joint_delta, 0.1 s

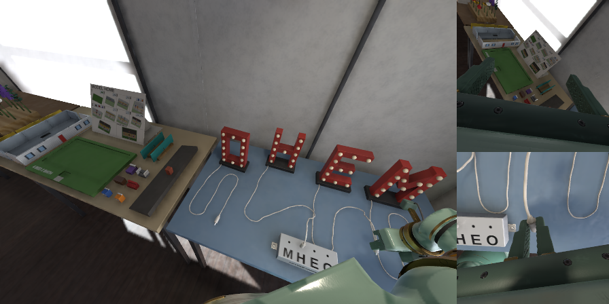R joints 11 112 -83 129 23 -25 106, 130 -498 137, 16 -7 -99, -38 -92 0, 11. L joints -1 70 61 138 -143 103 15, 363 445 616, 95 10 -29, 18 -96 23, 110. Torso joints 465. Base. Head -17 44. Camera 109 -24 686, 68 -21 -70, -29 -96 0

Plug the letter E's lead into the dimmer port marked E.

R681499297528253440647489 L499499499501499499500500 B500500500 E501500
